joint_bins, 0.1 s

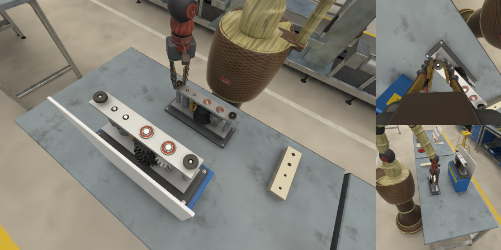R joints 18 1 46 108 -1 26 114, 426 -126 180, -1 0 -100, -76 65 0, 27. Torso joints 412. Base. Camera 839 164 675, -46 -24 -86, -58 81 8

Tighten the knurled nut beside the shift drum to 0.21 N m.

128 128 128 128 129 128 173 80 128 128 128 128
